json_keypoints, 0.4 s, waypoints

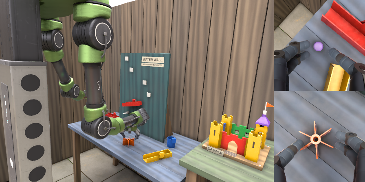R 475 -49 65, 39 36 -85, 68 -74 0, 61, tips 0 -40 146, 12 38 147, -12 38 147. L 640 507 56, 34 25 -91, 60 -80 0, 35, tips 0 27 145, 12 -26 147, -12 -26 147. Base. Camera -308 -829 588, 72 67 -18, 69 -72 4
{"right": {"points": [428.6, -91.8, 166.8, 447.9, -19.3, 64.8, 502.6, -78.7, 64.9], "thumb": [0.0, -39.6, 145.6], "index": [11.5, 38.5, 146.7], "middle": [-11.5, 38.1, 146.5]}, "left": {"points": [599.8, 477.1, 165.2, 656.9, 485.0, 56.3, 623.6, 529.4, 56.2], "thumb": [0.0, 26.9, 145.4], "index": [11.5, -25.7, 146.7], "middle": [-11.5, -25.6, 146.6]}, "base": [0.0, 0.0, 0.000]}

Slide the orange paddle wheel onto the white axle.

{"right": {"points": [436.1, -85.4, 134.2, 455.0, -12.7, 32.2, 510.2, -72.5, 32.2], "thumb": [0.0, -39.2, 145.5], "index": [11.5, 38.8, 146.8], "middle": [-11.5, 38.4, 146.5]}, "left": {"points": [600.0, 477.2, 165.1, 657.2, 484.9, 56.3, 623.7, 529.6, 56.2], "thumb": [0.0, 26.8, 144.6], "index": [11.5, -26.0, 146.8], "middle": [-11.5, -26.1, 145.8]}}
